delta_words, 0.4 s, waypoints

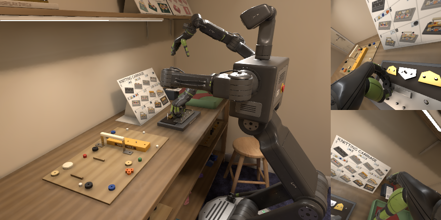R 91 190 1439, 0 100 0, -80 0 59, 96, tips 15 -12 123, 21 106 124, 4 106 125, -13 107 122, -28 104 102. L 71 521 1221, 1 100 0, 96 -1 29, 21, tips 16 -29 124, 24 -64 124, 6 -65 125, -9 -40 65, -21 -39 59. Base. Camera 574, -1 37 93, 100 1 0

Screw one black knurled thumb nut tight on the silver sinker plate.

R left 1 near 1 tipaway 0t500500500 L right 1 near 2 cw 52 close 18t500479493i499509497m499510496r500500495l501499496 B500500500
